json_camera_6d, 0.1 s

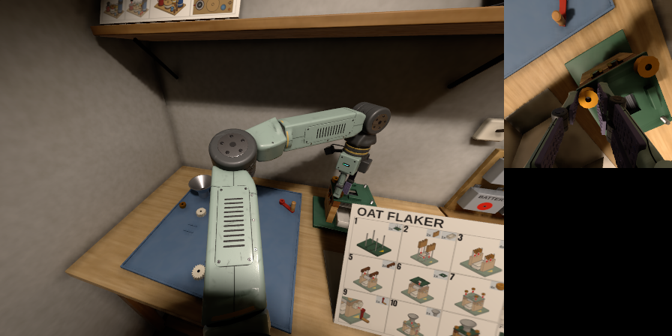R 299 75 570, 0 83 56, 73 -38 57, 26. Base. Camera 550, 0 -83 -56
{"arm": {"position": [0.299, 0.075, 0.570], "rotation": [-0.685, -0.406, 0.605, 0.728, -0.383, 0.568], "gripper": 0.026}, "base": [0.000, 0.000, 0.000]}

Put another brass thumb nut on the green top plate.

{"arm": {"position": [0.300, 0.075, 0.570], "rotation": [-0.672, -0.413, 0.614, 0.740, -0.375, 0.558], "gripper": 0.021}, "base": [0.000, 0.000, 0.000]}
